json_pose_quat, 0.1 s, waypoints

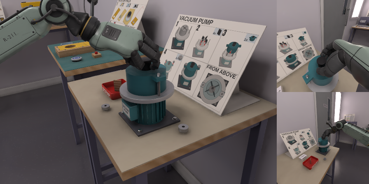R 662 -151 196, 58 19 -79, 43 -90 9, 48, tips 20 23 149, 31 92 150, 8 89 150, -13 51 72. Base. Camera 344 -696 405, 43 79 -44, 86 -50 -6
{"arm": {"position": [0.662, -0.151, 0.196], "rotation": [0.027, -0.920, -0.226, -0.319], "gripper": 0.048, "thumb": [0.020, 0.023, 0.149], "index": [0.031, 0.092, 0.150], "middle": [0.008, 0.089, 0.150], "ring": [-0.013, 0.051, 0.072]}, "base": [0.000, 0.000, 0.000]}

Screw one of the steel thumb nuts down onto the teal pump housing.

{"arm": {"position": [0.662, -0.152, 0.196], "gripper": 0.047, "index": [0.031, 0.090, 0.150], "ring": [-0.013, 0.050, 0.078]}}
